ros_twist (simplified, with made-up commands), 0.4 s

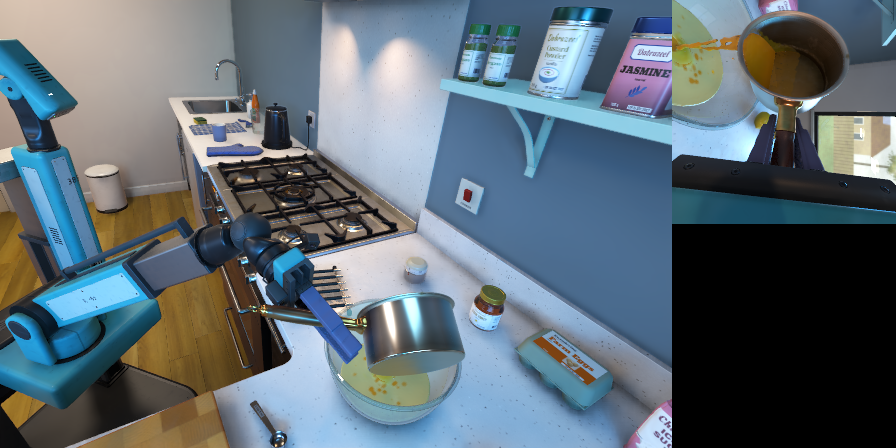R 844 -75 208, 84 -43 -33, 17 -36 92, 25. Camera 904 -424 627, -23 84 -50, 95 30 6

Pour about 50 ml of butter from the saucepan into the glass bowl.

twist: {linear: {x: -0.001, y: -0.003, z: -0.007}, angular: {x: 0.10, y: 0.03, z: 0.00}}
gripper: {position: 0.000}
